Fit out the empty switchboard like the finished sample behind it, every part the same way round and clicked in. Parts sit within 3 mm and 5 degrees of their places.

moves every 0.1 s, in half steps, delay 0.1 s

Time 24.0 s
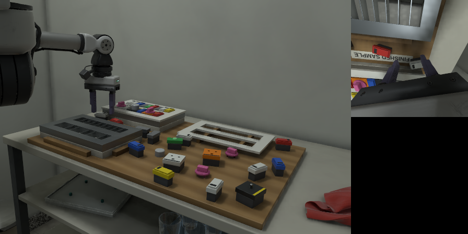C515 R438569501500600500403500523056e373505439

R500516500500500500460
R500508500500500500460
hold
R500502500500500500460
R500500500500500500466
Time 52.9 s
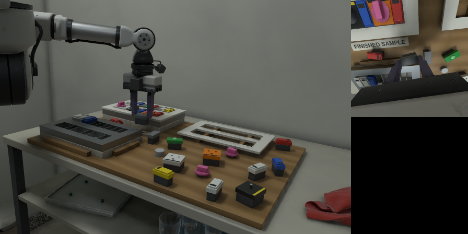C515 R474557472500600500593500464044e388494446

R430486499499422502500
R413496498499404502500e434480454
R403500498500394500500e427480444
R404500497500392500500e428478439
R408500498500396500500
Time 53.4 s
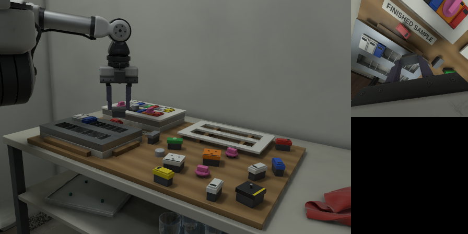C515 R453555471500600500590500544044e371488433

R417500499499404502500
R437502500499430502500e459502461
R460502499500456500500e470526480
R483506499500480500500e482528494
R494510501e494514501
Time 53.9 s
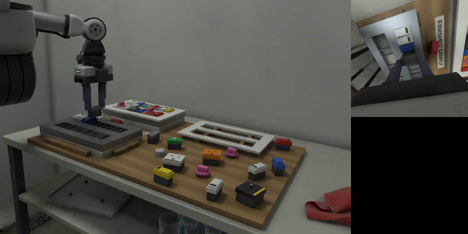C515 R439556471500600500554500584044e362489424

R500508500
hold
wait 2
R503508500
R504518498500498500500
R503526500
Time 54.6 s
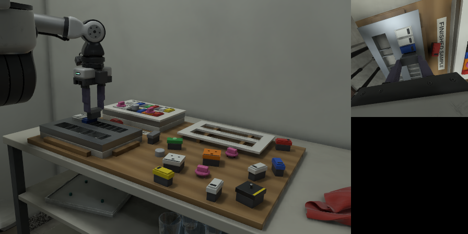C515 R439557471500600500554500584044e362490425

R500528500
R500528500
R501528498
R500530500
R501530498
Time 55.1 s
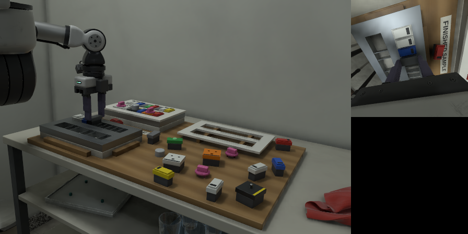C515 R439564471500600500553500585044e362493426

R501528498
R501526498
hold
hold
R501512498500500500510
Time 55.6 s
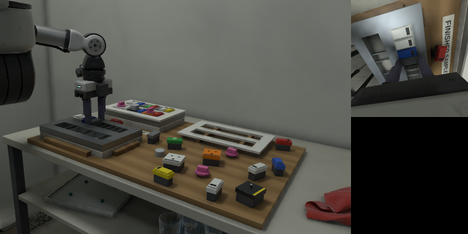C515 R439566471500600500553500585044e362494427

R501504498
R501500498
hold
hold
hold
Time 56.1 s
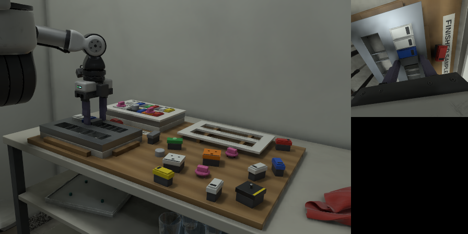C515 R439566471500600500553500585054e362494426

hold
hold
R500488500
R506476499500504500503
R526478492500514500500
R553490480499526502500
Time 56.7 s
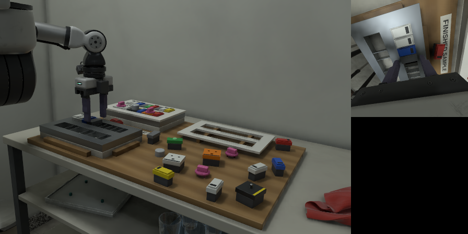C515 R440563471500600500555499584054e362492426

R587500469499540502500
R612500460500552500500e568512562
R627500454500560500500e588514570
R629500453498562499500
R631502452498562499500
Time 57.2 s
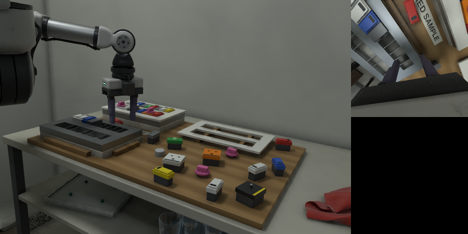C515 R466563462499600500584501554057e376493439

R629502453498560499500
R625500455501558498500
R617500459501554498500
R587502469501542498500
R556504480500526500500
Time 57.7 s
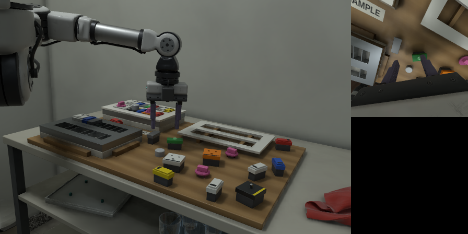C515 R497563451500600500600500506057e405495452

R525510491500512500500
R510514497
R500512500
hold
hold
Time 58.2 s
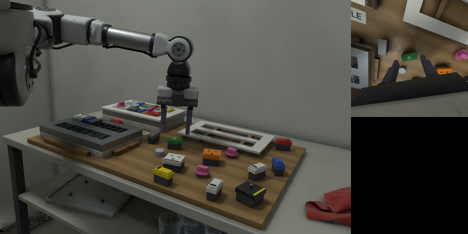C515 R502565449499600500600501498057e413497454

R500500500
R500502500
R499512502
R499524502
R499528502
R500524500500502500460
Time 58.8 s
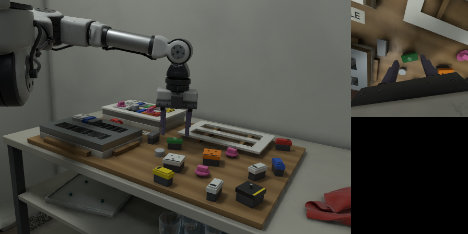C515 R502568449499600500600501498057e413498454

R500516500500500500460
R500508500498500499460
R500504500
hold
hold
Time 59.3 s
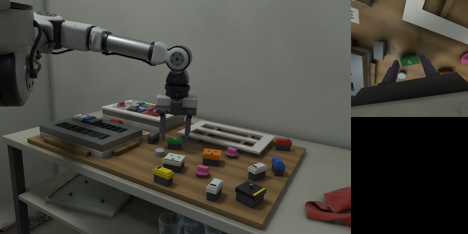C515 R502571449500600499600500498057e413500455

hold
R500498500502500501460
R500498500500500500490
R500500500500500500490
R500500500500500500490
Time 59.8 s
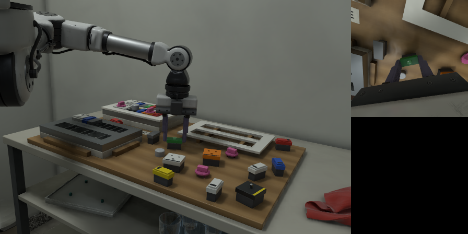C515 R502571449500600500600500498044e413499455

R500500500
R500496500
R500484500
R499464502
R495434504500498500500
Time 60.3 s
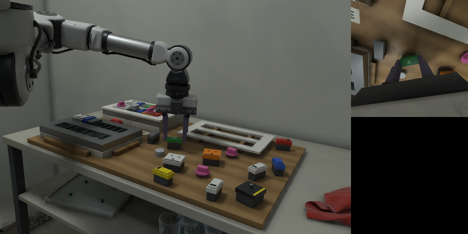C515 R502569449500600500600500498044e413498454

R484418505500492500500e479466489
R453436515500476500500
R418470528500458500500
R388492537500442500500
R371498542500434500500
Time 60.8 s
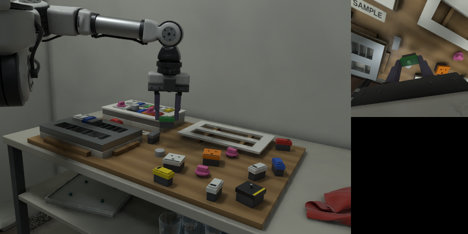C515 R493556452500600500599500514044e403492451

R362500545500430500500
R362500545499430502500
R365500545499432502500e397496431
R374500542499436502500e413498433
R402500533502450501500e434500444
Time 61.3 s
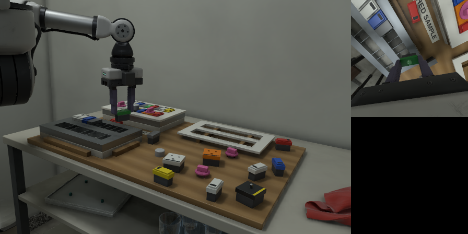C515 R459555463500600500574500567044e373489435

R436502521502466501500e462498464
R469506511499484502500e484502485
R489510504499494502500e497502498
R500508500e502500501
hold
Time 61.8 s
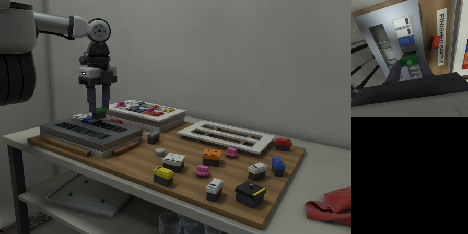C515 R443557468500600499553501585044e364490427

hold
R500500500
R500502500
R502510501
R502518501500502500500
R500524503
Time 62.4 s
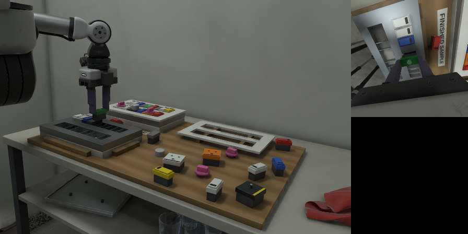C515 R444558468500600500553500585044e364490427

R500528500
R500530500
R500530500
R500530500
R500530500
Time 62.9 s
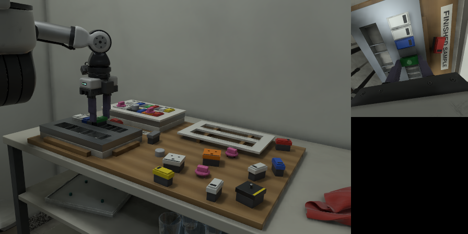C515 R444564468500600500554500584044e364493428

R500528500
R500526500
R500524500
hold
R500524500500500500500
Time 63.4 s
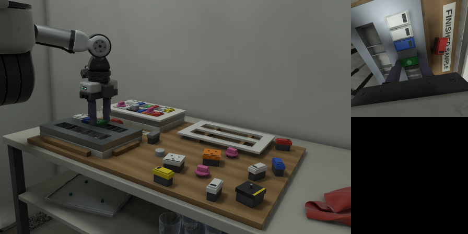C515 R444567468500600500554500584044e364494429

hold
R500522500500500500510
R500512500
R500504500
R500500500
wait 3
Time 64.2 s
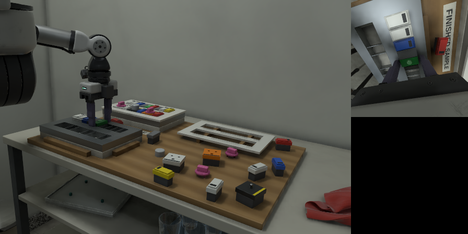C515 R444567468500600500554500584054e364494428

hold
hold
R500484500
R502472501500502500503
R502474504500508500500
R504486508500520500500
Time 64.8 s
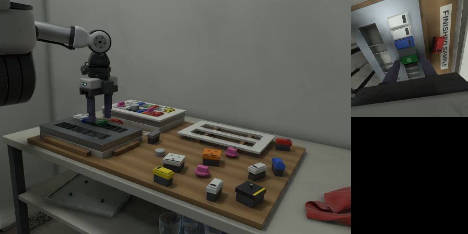C515 R444563468500600500555500584054e364492428

R508496519500550500500
R515500529500580500500
R519500537500602500500
R521500541500612500500
R523500543500616500500e528530532
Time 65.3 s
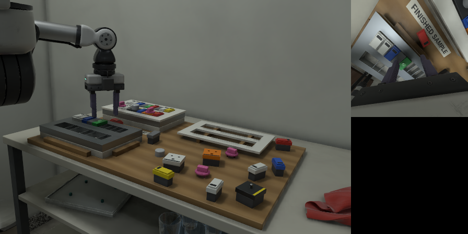C515 R448562476500600500596500528057e368496433

R523502543500616500500e525534530
R521502541500614500500
R518502539500608500500
R515502529500582500500
R511508519501554498500
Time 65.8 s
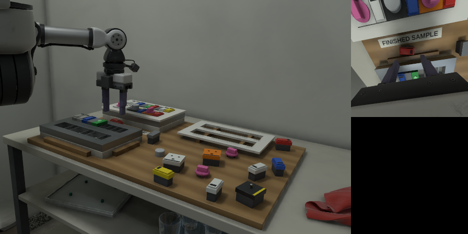C515 R452562485500600500583500445057e374502439

R505514509501528498500
R502518504
R500512500
hold
hold
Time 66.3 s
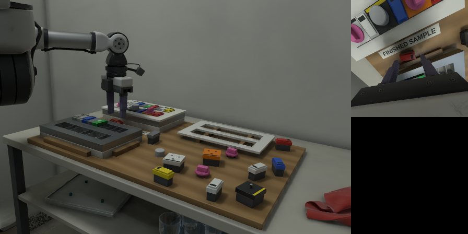C515 R453565487500600500572500431057e376504441

hold
R498514506
R495524509
R497530508
R499526502500500500460
R500518500500500500460
